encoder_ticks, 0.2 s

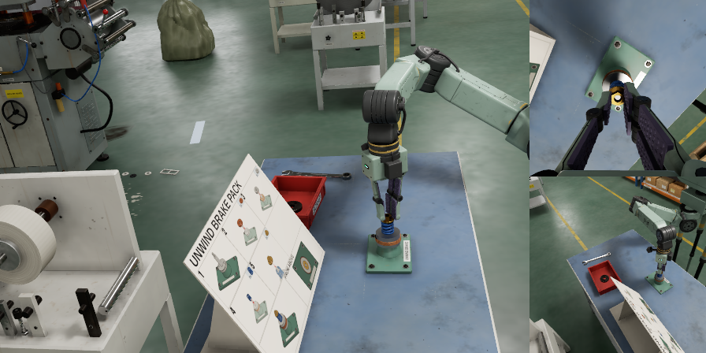R joints 30 114 -77 110 -63 94 138, 599 217 119, 0 0 -100, -82 -57 0, 16. Torso joints 575. Base. Camera 452 1423 830, 29 -85 -44, -96 -26 -13
2392,3341,1177,3298,1328,3113,3622,16,575,0,0,2048

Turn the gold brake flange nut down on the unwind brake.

2391,3342,1177,3298,1328,3113,3624,27,575,0,0,2048
